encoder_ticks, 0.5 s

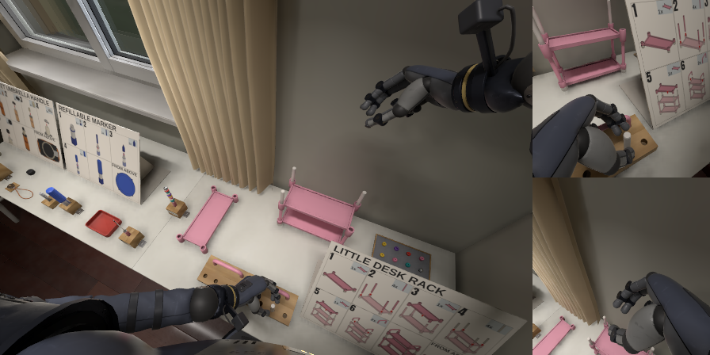R joints 52 41 -26 124 63 -88 70, 501 -113 567, 0 59 -81, 100 0 0, 24, tips 15 27 124, 24 66 125, 6 66 125, -10 40 66, -21 39 59. L joints 2 41 -71 104 -5 -20 73, 237 21 86, -22 -50 -83, -92 40 0, 24, tips 15 -27 124, 24 -66 125, 6 -66 125, -10 -40 66, -21 -39 59. Torso joints 854. Base. Camera 123 13 847, 59 10 -80, 18 -98 0
2641,2510,1747,3463,2763,1048,2839,24,15,27,124,24,66,125,6,66,125,-10,40,66,-21,39,59,2071,2517,1240,3237,1994,1825,2881,24,15,-27,124,24,-66,125,6,-66,125,-10,-40,66,-21,-39,59,854,0,0,2048

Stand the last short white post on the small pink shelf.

2640,2510,1747,3463,2763,1048,2839,24,15,27,124,24,66,125,6,66,125,-10,40,66,-21,39,59,2064,2506,1244,3225,1987,1828,2879,15,15,-32,124,24,-61,125,6,-61,125,-10,-40,66,-21,-39,59,854,0,0,2048
